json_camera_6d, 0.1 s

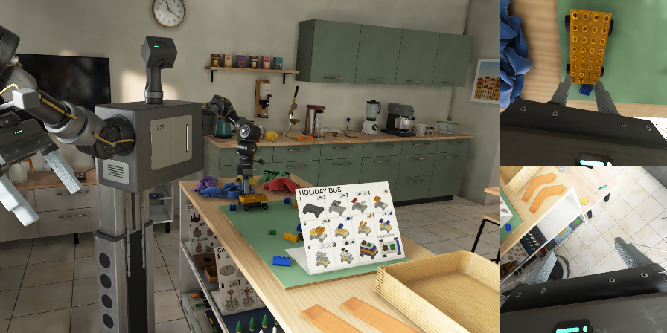R -303 49 580, 52 83 22, -8 31 -95, 110. L -24 112 1869, -4 96 26, 21 27 -94, 44. Base. Camera 702, 5 -97 -26
{"right": {"position": [-0.303, 0.049, 0.580], "rotation": [0.853, -0.469, -0.228, -0.084, 0.309, -0.948], "gripper": 0.110}, "left": {"position": [-0.024, 0.112, 1.869], "rotation": [0.977, -0.015, 0.215, 0.211, 0.265, -0.941], "gripper": 0.044}, "base": [0.000, 0.000, 0.000]}

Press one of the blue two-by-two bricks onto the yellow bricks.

{"right": {"position": [-0.303, 0.050, 0.579], "rotation": [0.853, -0.469, -0.228, -0.083, 0.309, -0.947], "gripper": 0.110}, "left": {"position": [-0.057, 0.141, 1.857], "rotation": [0.990, 0.011, 0.137, 0.130, 0.259, -0.957], "gripper": 0.043}, "base": [0.000, 0.000, 0.000]}
